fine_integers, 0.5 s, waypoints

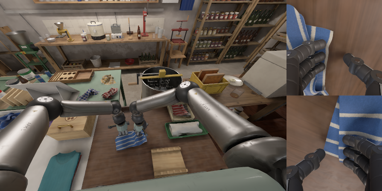R 461 -35 27, 6 -12 -99, -46 88 -13, 30, tips 0 -25 145, 23 23 146, 0 23 146, -23 23 146. L 484 110 20, 10 0 -100, 99 7 10, 29, tips 0 25 145, 23 -22 146, 0 -23 147, -23 -23 146. Base. Camera 135 -8 778, 68 -8 -73, -11 -99 0
46127,-3467,2716,-7452,30161,-1981,3002,0,-2469,14460,2303,2257,14626,0,2303,14638,-2303,2255,14631,48367,11032,2050,20973,22459,1041,2947,0,2463,14470,2303,-2225,14642,0,-2254,14659,-2303,-2259,14642,0,0,0

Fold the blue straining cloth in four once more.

46118,-3595,2340,-7390,30189,-1987,3053,0,-2513,14471,2303,2274,14624,0,2316,14634,-2303,2272,14629,48392,11073,1854,20961,22451,1091,3024,0,2511,14493,2303,-2272,14684,0,-2293,14631,-2303,-2321,14677,20,-8,-2
